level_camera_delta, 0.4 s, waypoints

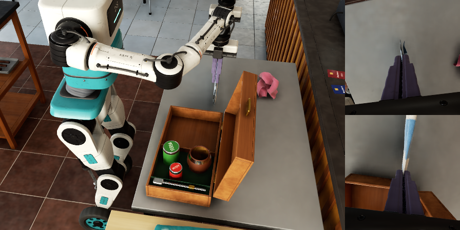R 170 813 1047, 1 100 0, 98 -1 -20, 2. L 219 812 1300, 0 100 0, 98 0 -20, 2. Base. Camera 973, 0 69 72, 100 0 0

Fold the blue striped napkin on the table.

R471554498496500484498 L474555498497500483498 B500500500
